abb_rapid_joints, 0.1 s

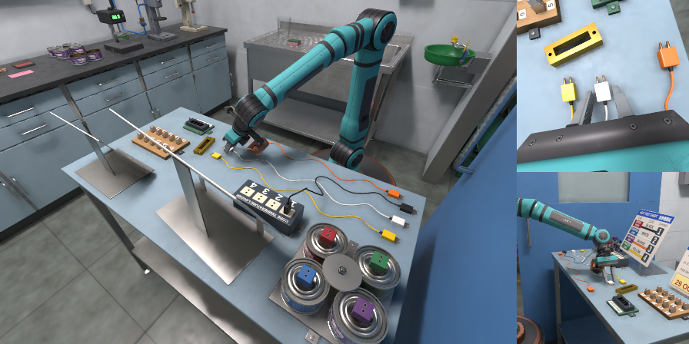R joints 7 1 112 -33 58 -98, 671 -178 19, 15 -48 -86, -96 -29 0, 35. Base. Camera 1059 502 584, -45 -59 -67, -78 63 -2
MoveAbsJ [6.9,1.0,111.6,-32.7,58.5,-98.3], vmax, fine, tool0;
g_MoveTo 34.7;
Set_base [0.0,0.0,0.0];

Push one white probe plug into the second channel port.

MoveAbsJ [7.0,1.0,111.8,-32.7,58.2,-98.3], vmax, fine, tool0;
Set_base [-0.1,0.2,0.0];
